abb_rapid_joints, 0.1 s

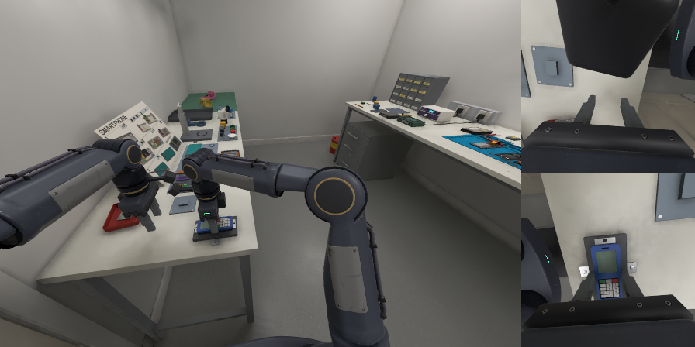R joints -28 43 24 72 -29 85 -34, 444 69 36, 0 0 -100, 100 -2 0, 47. L joints -11 14 -2 84 -19 85 -80, 448 241 81, 0 0 -100, -100 2 0, 46. Torso joints 287. Base. Camera 59 -14 497, 80 -14 -59, -17 -98 0
T_ROB_R: MoveAbsJ [-27.7,42.8,24.0,71.8,-29.5,85.1,-33.7], vmax, fine, tool0;
T_ROB_R: g_MoveTo 46.8;
T_ROB_L: MoveAbsJ [-11.0,14.1,-2.2,84.3,-19.5,84.9,-80.1], vmax, fine, tool0;
T_ROB_L: g_MoveTo 46.0;
Set_torso [287.1];
Set_base [0.0,0.0,0.0];

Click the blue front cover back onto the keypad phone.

T_ROB_R: MoveAbsJ [-27.3,43.1,23.8,72.7,-29.7,83.8,-33.6], vmax, fine, tool0;
T_ROB_R: g_MoveTo 36.8;
T_ROB_L: MoveAbsJ [-10.9,14.2,-2.2,84.2,-19.4,84.9,-80.1], vmax, fine, tool0;
Set_base [0.1,0.1,0.0];
